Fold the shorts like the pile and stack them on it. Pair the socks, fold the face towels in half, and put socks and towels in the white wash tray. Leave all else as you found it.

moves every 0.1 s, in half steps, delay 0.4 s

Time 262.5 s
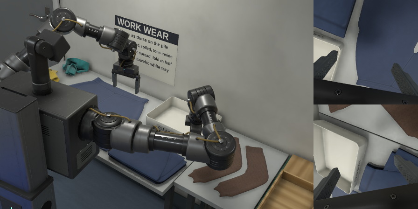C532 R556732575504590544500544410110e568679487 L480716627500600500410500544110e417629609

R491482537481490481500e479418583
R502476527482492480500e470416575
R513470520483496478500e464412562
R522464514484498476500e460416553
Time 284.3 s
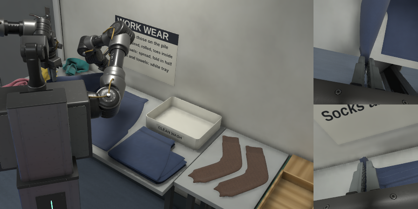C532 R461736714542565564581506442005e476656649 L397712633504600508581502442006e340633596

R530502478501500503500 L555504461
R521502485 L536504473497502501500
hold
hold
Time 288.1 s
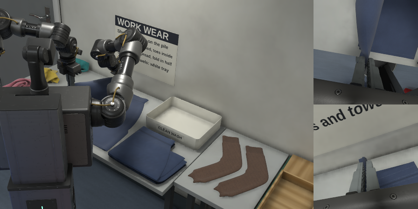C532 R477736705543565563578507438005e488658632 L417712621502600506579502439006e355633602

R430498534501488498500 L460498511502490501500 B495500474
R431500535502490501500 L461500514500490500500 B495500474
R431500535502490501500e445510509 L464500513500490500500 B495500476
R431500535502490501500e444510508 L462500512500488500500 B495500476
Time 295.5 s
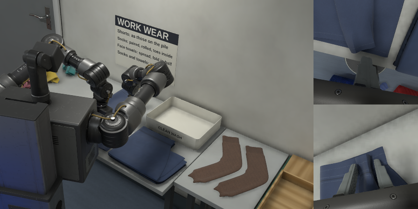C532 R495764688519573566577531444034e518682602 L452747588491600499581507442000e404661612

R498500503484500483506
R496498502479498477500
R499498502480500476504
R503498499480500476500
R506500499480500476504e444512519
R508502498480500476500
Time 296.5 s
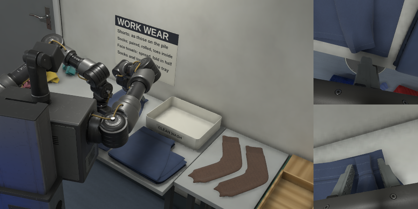C532 R496764688536578551581500442048e500682609 L452747588491600499581507442000e404661612

R519498488
R521500485
R521500485
R522500483
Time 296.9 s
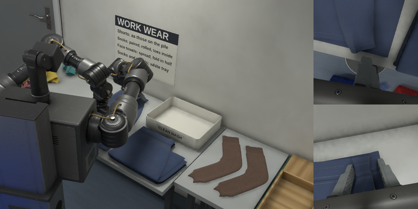C532 R497764687543578545581489442048e497683610 L452747588491600499581507442000e404661612

R522500483
R521500485
R518500485
R518500485
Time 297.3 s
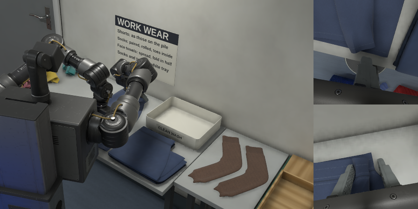C532 R501764684543578545581490442048e502681608 L452747588491600499581507442000e404661612

R520498487
R520498487
R517500487
R515500488
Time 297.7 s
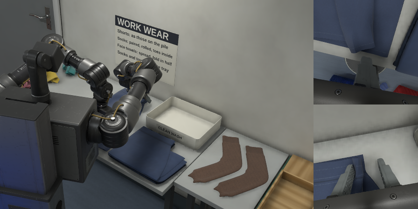C532 R505764681543578545581490442048e507680606 L452747588491600499581507442000e404661612

R513498490
R509488489
R503474488
R499456486
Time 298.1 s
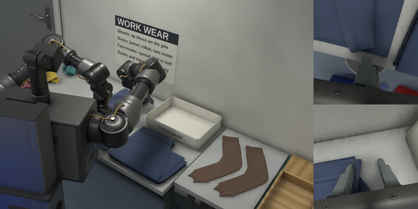C532 R509764679543578545581490442048e511679605 L452747588491600499581507442000e404661612

R496446483
R496460488
hold
hold
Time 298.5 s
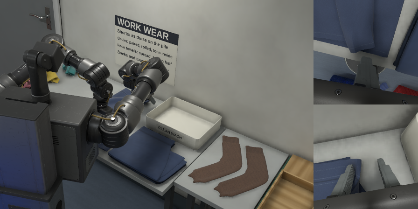C532 R510761677542578546581490442048e514676603 L452747588491600499581507442000e404661612

hold
hold
hold
hold
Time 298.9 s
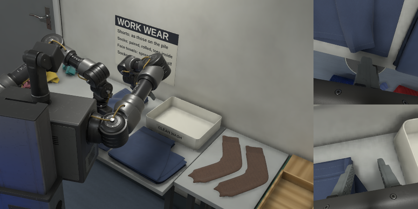C532 R510755675543578546581490442048e514672602 L452747588491600499581507442000e404661612

hold
R496476491496502507500 L482480526499500497509e466462505
R491452480494502513500 L460458553501500494517e431426509
R488434474494502517500 L449444572502500489500e410424517
R484440469493500519500 L449450567502500489514
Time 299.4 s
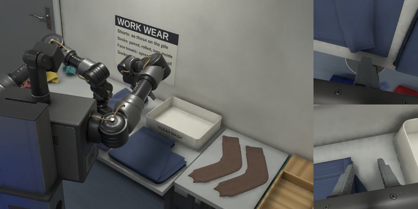C532 R510755675543578545581490442048e514672602 L452747588491600499581507442000e404661612

R487448468491500518500 L455460569501500491500
R485454467491500518500e522462471 L460468572501502491507
R484458464489502514500e509454475 L461474575504502493500
R480460460487500513500e498450477 L461476575506500494506
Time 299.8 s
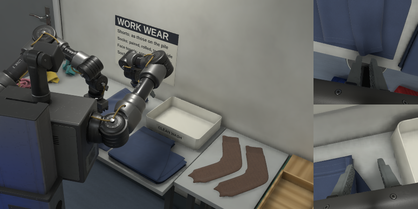C532 R508746671536583542581495442048e519665597 L445740598496600500581503442024e389649615

R478462456487500510500e493448477 L464480574508500495500
R479466454487500510500e491450476 L469484577509500494506
R476468452485500509500 L471486581509500494500
R473472448485500509500 L473488582509498494507
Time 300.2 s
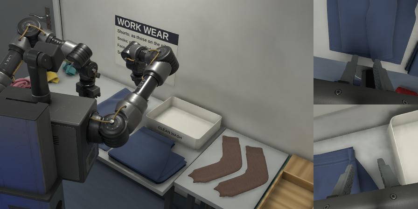C532 R504736663526590536581500442048e521656592 L436733614502600502581500441038e375646619

R471474447487500510500e504472479 L477490580509500494500
R474478447487500510500e499466476 L480494575510500495500
R483488463e496472483 L487496551
hold
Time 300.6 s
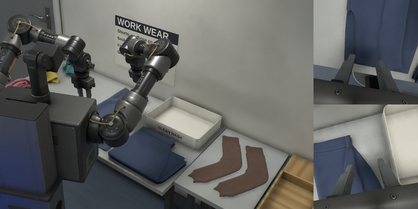C532 R500730655520594528581500442048e521648587 L430730627505600506581499441050e365645621

R499500497
hold
hold
L500502496498486499504
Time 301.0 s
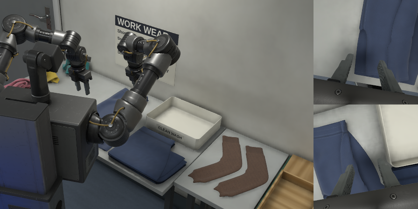C532 R496726646515596522581500442048e521643584 L427729640508599511581500441051e362646622

L500506496496470500509
L503510495496462500500
L505510496496462500506
L504512493496462500500
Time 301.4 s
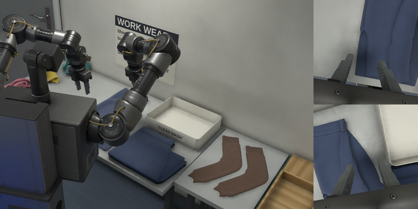C532 R496727646515596521581500442048e521643584 L427729640508599511583500444051e362646622

L502516492496462500505e517502496
L502518492496462500500
L504518493497462501505
L504520493494462501500
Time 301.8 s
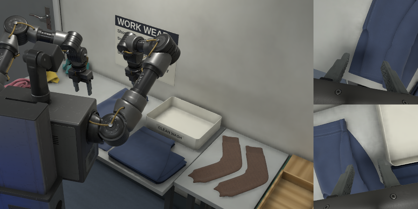C532 R496727646515597521581500442048e521643584 L427731639506599510593498464065e364648623

L504524493494462501505
L504524493496462500500e512510503
L502526492496462500505e513502498
L502526492496464500500e512506500
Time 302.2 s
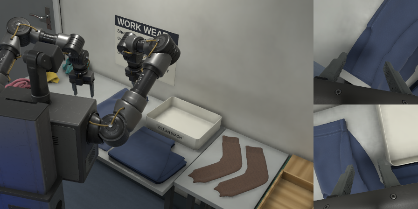C532 R496727646515596521581500442048e521644584 L428735637503600508600498493075e367650624

L504528490496464500505
L505528491496462500500
L505530491496462500505
L505530491496462500500
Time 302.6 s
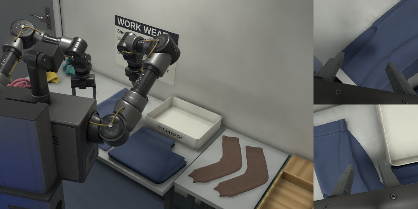C532 R496727646515596521581500442048e521644584 L429740636501600505598498519085e369652624

L504530490496462500505
L504532490496462500500
L504534490497464501503
L506538490497466501500
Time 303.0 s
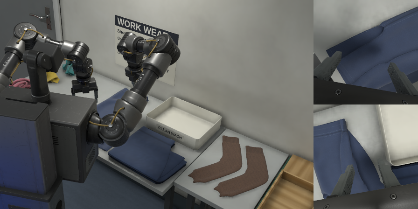C532 R496727646515596521581500442048e521644584 L430746634501600503590498543095e371657626

L507542488498468499500
L507548488500472500500
L506552487500472500505
L505548491500472500500
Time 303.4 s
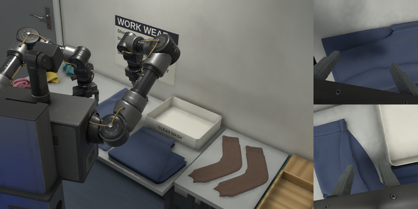C532 R496727646515596521581500442048e521644584 L431752633500600501578500562103e373664628

L504540493500474500500
L502530497500482500500
L501522498e506512501
L500514500e502504501
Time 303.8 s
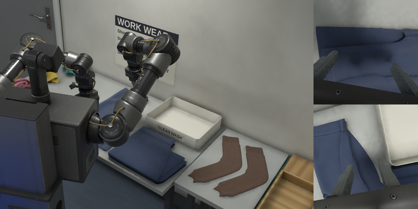C532 R496727646515596521581500442048e521644584 L432763630500600500562500579108e375672630

L500508500
L500504500
hold
hold
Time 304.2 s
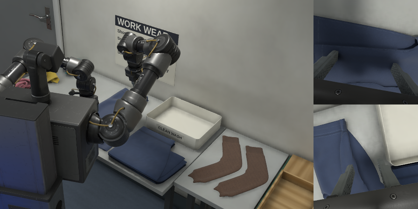C532 R496727646515596521581500442048e521643584 L433768630500600500555500583108e376675631

hold
L496502502500502500500
L492502505
L490502505500504500500
L489502507500504500500
L488502509500504500500
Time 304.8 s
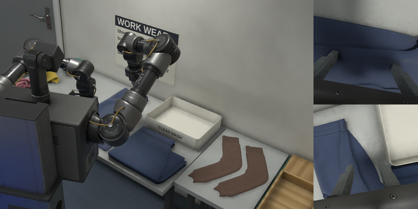C532 R496727646515596521581500442048e521643584 L433768630500600500556500583108e376676631

L487502510500504500500
L487502510500504500500
L485502512502506501500
L485502512
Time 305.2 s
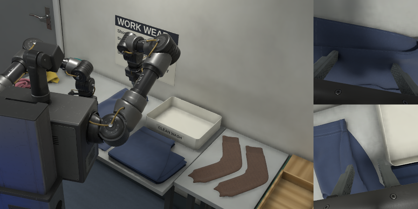C532 R496727646515596521581500442048e521643584 L431768631501600500558500582108e374676632

L484502514500504500500
L484502514500504500500
L484502514500506500500
L488500509
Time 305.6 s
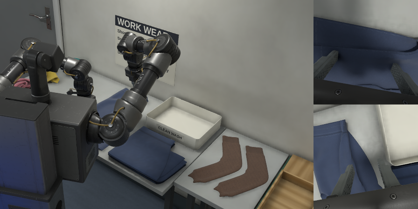C532 R496727646515596521581500442048e521643584 L429768633500600500560500580108e371675632

hold
hold
hold
R491502485498514503505
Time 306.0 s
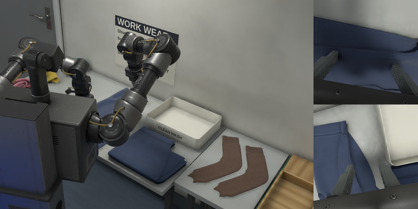C532 R496727646515596521581500442048e521643584 L426768635501600500563500578108e369675633

R482506468496528510511
R477510458495536511500
R479514459495536511516
R477516460495536511500e502498497
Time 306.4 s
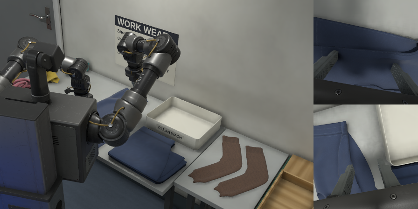C532 R496727646515597521581500441048e521643584 L425768635501600500563500578108e368675633

R477516460495536511520e500490493 L499502502
R476518462495536511500e501496494
R476520462495536511505
R477524465494536513500
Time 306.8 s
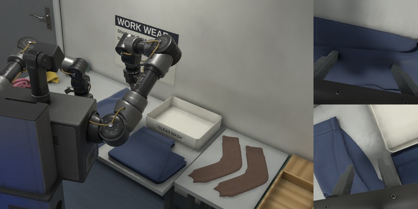C532 R492729637512598515562504422063e523644584 L425768635501600500563500578108e369675633

R477524465494536513506
R476526466495536511500
R473526467495536511505
R475528468494536510500
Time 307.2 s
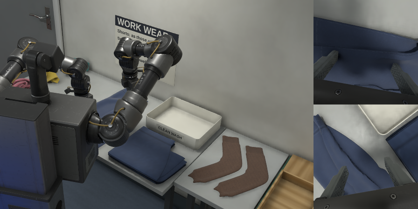C532 R488733631508599510543506410074e524645583 L425768635501600500563500578108e368675633

R477528469495536511505
R477530469495536511500
R477530469494536513505
R476530471494536513500e515522502
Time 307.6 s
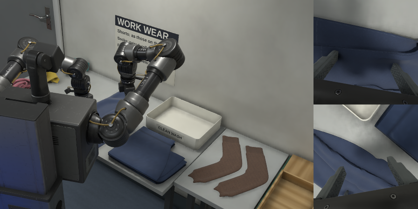C532 R482738623501600505516505401085e527650584 L425768635501600500563500578108e368675633

R476532474495536511504
R475536473498534511500 L500502500
R472542473501530510503
R467548477504528509500
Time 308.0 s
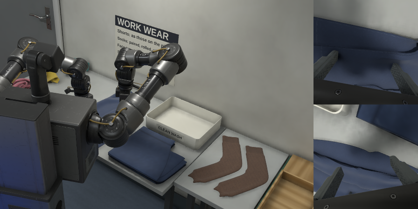C532 R478744617494600502491502400095e531655584 L425768635501600500563500578108e368675633

R463554480504528509503
R461554483504530509500
R466552486502528508503
R474544489505528508500
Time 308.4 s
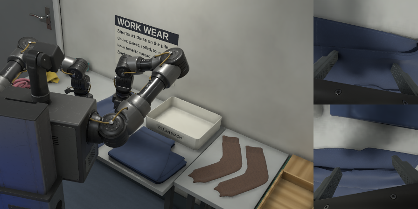C532 R472752612488599504469501405102e533661586 L425768635500600500563500578108e369675633

R483538494503526507500
R490528496501518506500
R496522500501508503500
R500516500e498506503
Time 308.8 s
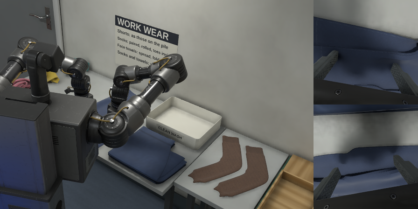C532 R466763609484598509451500413108e531670591 L425768635501600500563500578108e369675633

R500512500
R500508500
R500506500
hold
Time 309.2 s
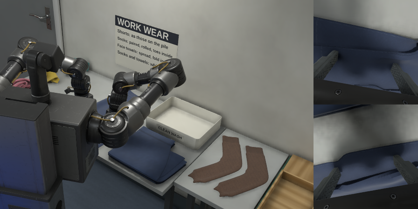C532 R464767609483598512444500417108e531674593 L425768635500600500563500578108e369675633

R500504500
hold
hold
L495502504
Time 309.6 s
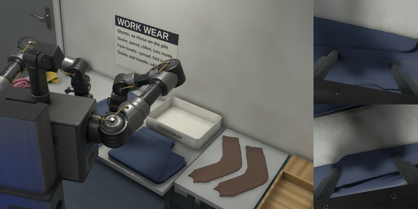C532 R464768609483598512444500417108e531674593 L425768635501600500563500578108e369675633

L490502508500502500500
L487502510500504500500
L488500512500504500500
L488500512502504501500
L488502512502504501500
L487502510500506500500
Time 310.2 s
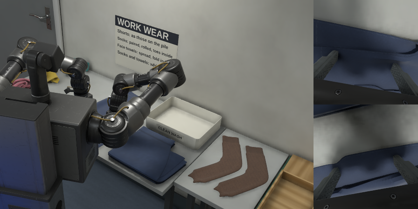C532 R464768609483598512444500417108e531674593 L424768636501600500564500577108e367675633

L487502510
L487502510500504500500
L488502509502504501500
L488500512502504501500
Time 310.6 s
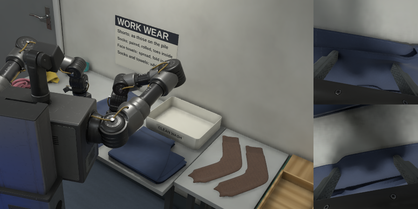C532 R464768609483598512444500417108e531674593 L422768639501600500567500575108e365675633

L488502512500504500500
hold
L496502502
hold
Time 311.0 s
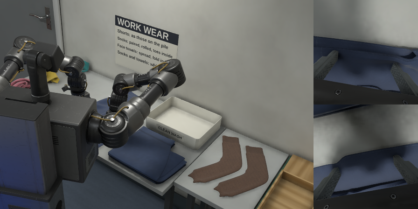C532 R464768609483598512444500417108e531674593 L420768640500600500568499573108e363674634

hold
R494478506502500504500
R490452513506500506500
R484440518506500509500 L500502500
R481448519506500509500
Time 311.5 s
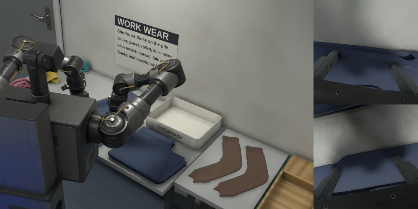C532 R464768609483598511444500417108e531674593 L419768641501600500569499572108e362675634

R477462526506500509500 L500504500
R472474530507500511500
R467480534509500512500
R464484536509500512500
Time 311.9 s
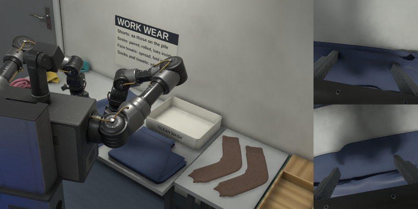C532 R461758612477596516444500417108e533669590 L419768641501600500569499572108e362675634

R458486542509500512500e488504512
R454488544509500512500
R448490550509500512500
R449494548509500512500 L500504500
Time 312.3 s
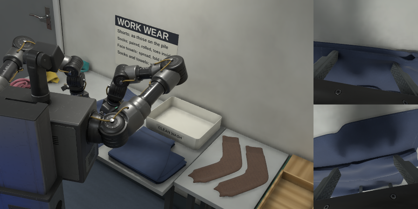C532 R455754619469593521444500417108e532669590 L419768641501600500569500572108e362675634

R465496535
hold
R499498502502500501500
hold
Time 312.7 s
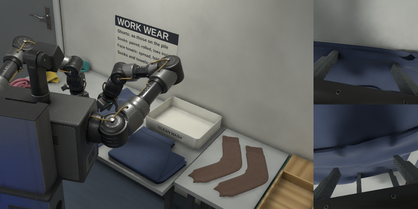C532 R445752628462589526444500417108e528671594 L419768641501600500569500572108e362675634

R500502500
R491510506
R475524513500502500500
R466536517
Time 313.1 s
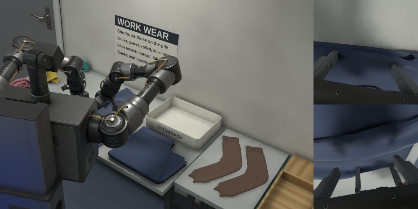C532 R444752629461588526444500417108e527672595 L419768641501600500569500572108e363675634

R465538518500504500500
R473534517
R480528513500504500500e476516516
R486526508e484514511
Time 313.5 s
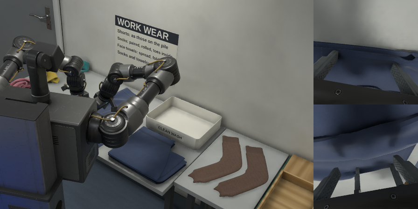C532 R440756631462588527444500417108e524675598 L419768641501600500569500572108e363675634

R492522505e491510506
R496520502e497516505
R499518502e498512503
R499514502e498514503
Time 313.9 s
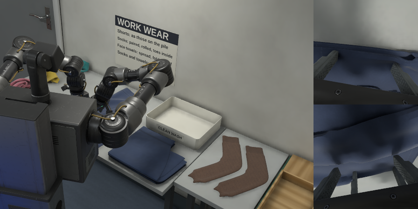C532 R436763633462588527442500419108e519679601 L419768641501600500569500572108e362675634

R499510502e499508502
R500506500
R504504498
R505502496
